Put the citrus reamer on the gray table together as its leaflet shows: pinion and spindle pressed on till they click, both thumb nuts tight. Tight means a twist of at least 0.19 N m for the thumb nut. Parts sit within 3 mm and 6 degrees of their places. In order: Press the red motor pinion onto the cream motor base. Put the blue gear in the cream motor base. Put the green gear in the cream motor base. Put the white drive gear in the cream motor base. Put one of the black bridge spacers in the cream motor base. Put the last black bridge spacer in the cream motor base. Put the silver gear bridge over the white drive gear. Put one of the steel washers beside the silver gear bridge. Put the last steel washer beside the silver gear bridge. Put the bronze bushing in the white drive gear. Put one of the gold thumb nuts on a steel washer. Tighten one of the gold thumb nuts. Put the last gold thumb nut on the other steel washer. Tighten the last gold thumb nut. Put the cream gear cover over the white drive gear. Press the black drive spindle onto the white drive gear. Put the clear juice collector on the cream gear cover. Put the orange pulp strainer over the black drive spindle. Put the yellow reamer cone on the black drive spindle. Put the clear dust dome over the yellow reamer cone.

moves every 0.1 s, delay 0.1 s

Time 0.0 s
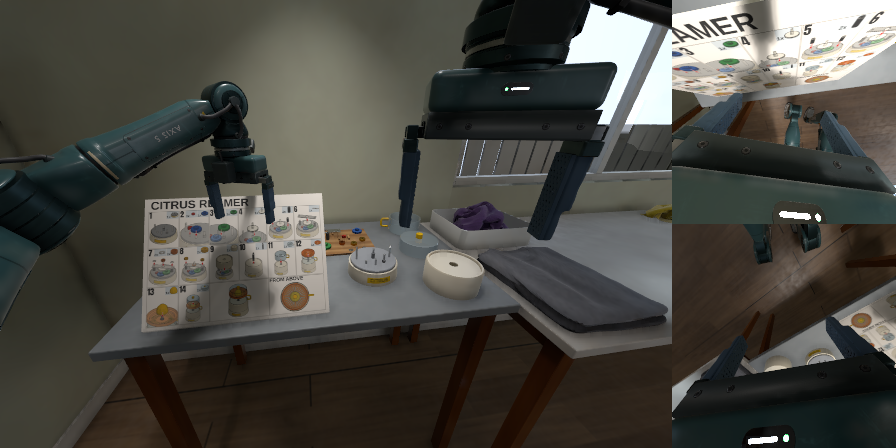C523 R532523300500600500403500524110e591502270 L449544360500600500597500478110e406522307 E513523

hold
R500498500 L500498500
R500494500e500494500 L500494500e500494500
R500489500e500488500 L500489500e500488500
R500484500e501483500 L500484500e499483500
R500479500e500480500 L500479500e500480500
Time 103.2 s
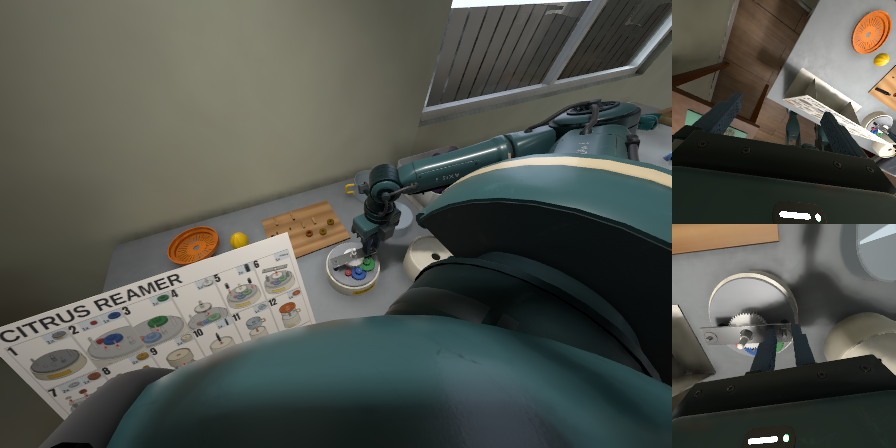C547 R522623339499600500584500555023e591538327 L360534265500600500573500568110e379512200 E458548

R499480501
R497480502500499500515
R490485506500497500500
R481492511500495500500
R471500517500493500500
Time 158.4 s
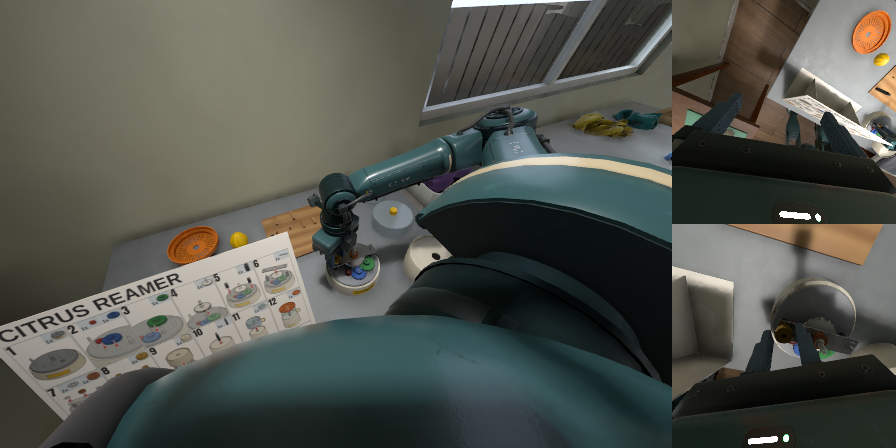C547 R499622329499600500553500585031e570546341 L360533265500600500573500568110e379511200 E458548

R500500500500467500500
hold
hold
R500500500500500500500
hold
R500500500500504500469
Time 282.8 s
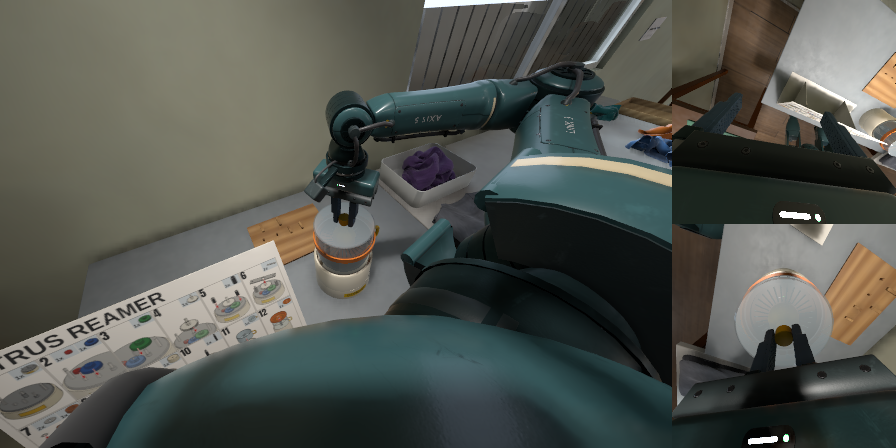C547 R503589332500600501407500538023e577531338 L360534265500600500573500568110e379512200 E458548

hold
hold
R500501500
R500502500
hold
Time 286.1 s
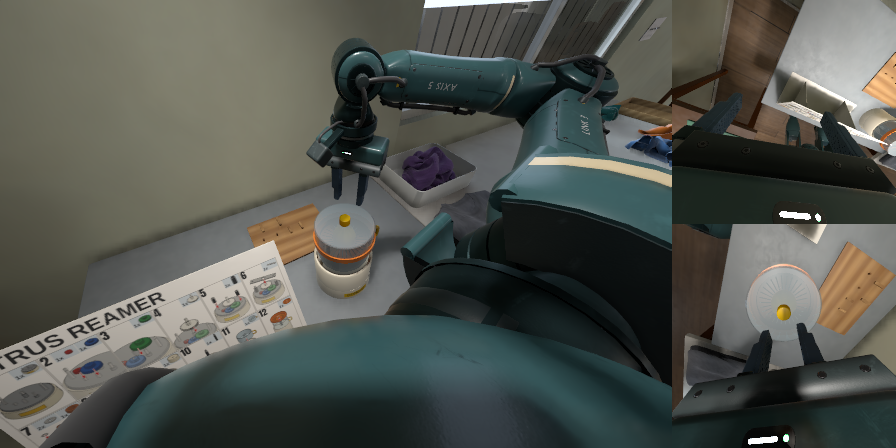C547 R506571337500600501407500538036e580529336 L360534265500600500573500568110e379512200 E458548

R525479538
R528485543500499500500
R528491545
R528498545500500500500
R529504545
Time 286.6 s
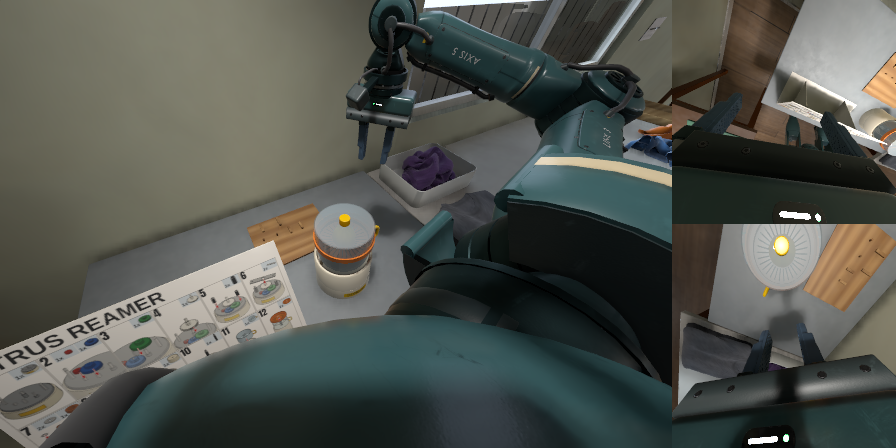C547 R521564359499600500407500537036e587532331 L360534265500600500573500568110e379512200 E458548

R529511545
R527517543
R523524537
R518528530
R511527519
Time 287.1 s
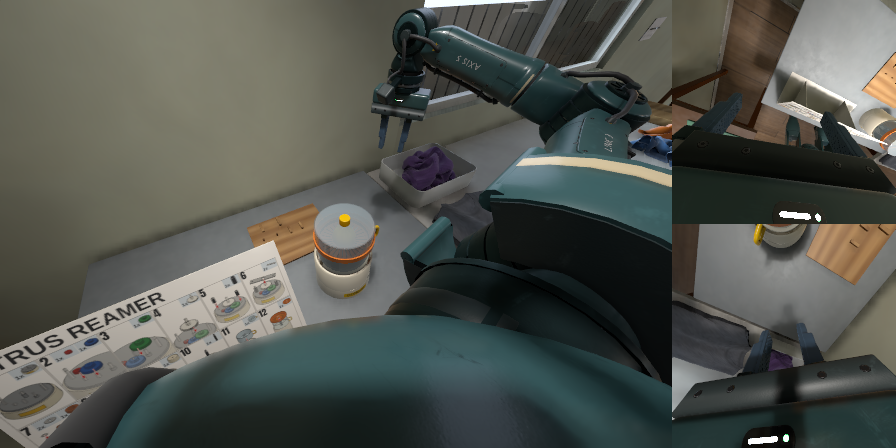C547 R534574379500600499407500537036e588534330 L360534265500600500573500568110e379512200 E458548

R505521509
R502512503
R500504501
hold
hold
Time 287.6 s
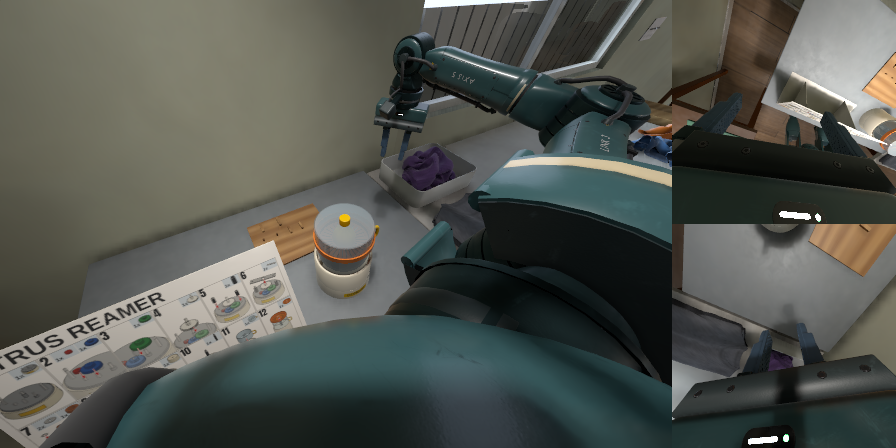C547 R536580382500600500407500537036e589534330 L360534265500600500573500568110e379512200 E458548

hold
hold
hold
hold
hold
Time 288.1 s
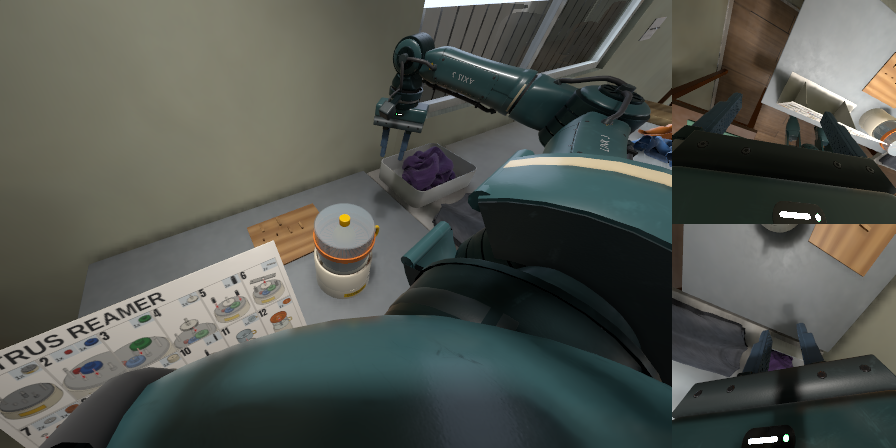C547 R536580382500600500407500537036e589534330 L360534265500600500573500568110e379512200 E458548

hold
hold
hold
hold
hold
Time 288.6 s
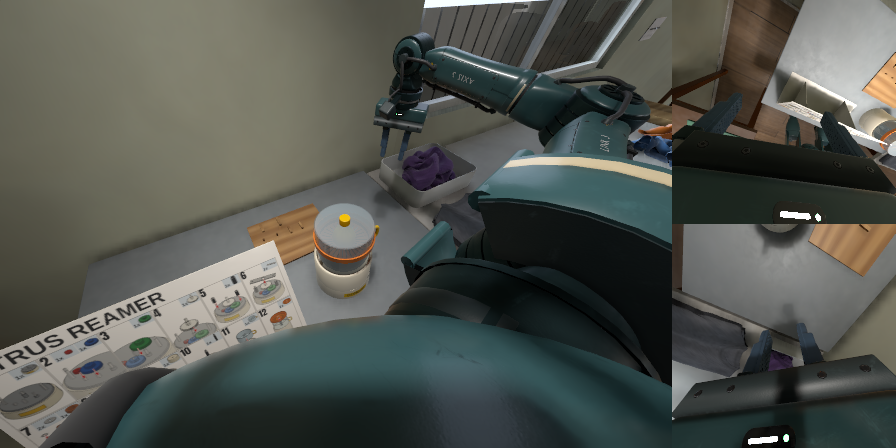C547 R536580382500600500407500537036e589534330 L360534265500600500573500568110e379512200 E458548

done
